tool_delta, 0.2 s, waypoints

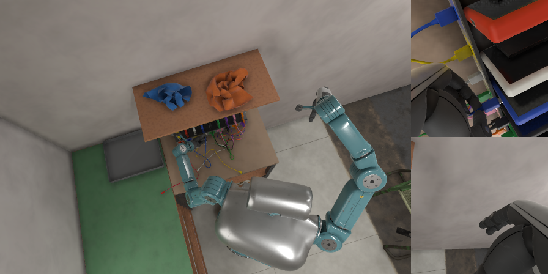R 344 999 463, 0 100 0, 39 0 92, 96, tips 15 -12 123, 21 106 124, 4 106 125. L -132 1558 560, 79 1 61, 0 -100 2, 0, tips 17 -42 105, 19 -56 107, 7 -43 70. Base. Camera 1653, -9 94 33, 100 9 0

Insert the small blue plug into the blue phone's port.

R501501500 L508503503500500500501t502491495i502510495m500500497 B500500500
